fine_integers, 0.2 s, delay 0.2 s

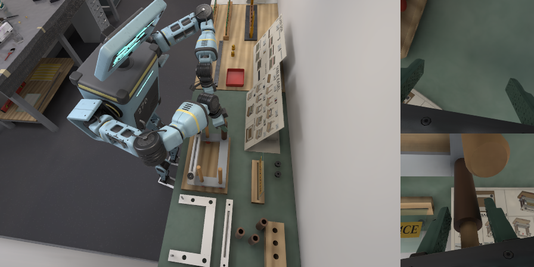R 518 -12 207, 29 15 -94, -46 89 0, 46. L 382 158 133, 14 -22 -97, -50 83 -26, 110. Base. Camera 678 -568 1084, -25 46 -85, 94 34 -9
51776,-1159,20738,-6677,27293,1164,4556,38163,15827,13293,-8124,29248,-3831,10977,0,0,0

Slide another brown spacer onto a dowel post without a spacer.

51262,-1575,24660,-6666,27209,1136,4956,38163,15828,13300,-8124,29246,-3833,10977,2,11,3
